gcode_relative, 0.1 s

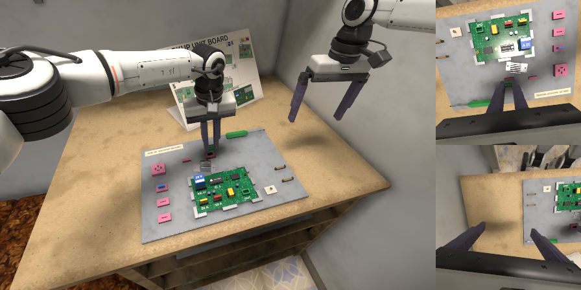R 569 -319 160, 0 0 -100, 0 100 0, 128. L 556 -13 72, 0 0 -100, -20 98 0, 20. Base. Head -4 46. Camera 150 -5 494, 69 -5 -72, -7 -100 0

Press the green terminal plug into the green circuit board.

T2 G91 G1 X-17.9 Y-11.9 Z1.0 A0.0 B0.0 C0.0 S0.0
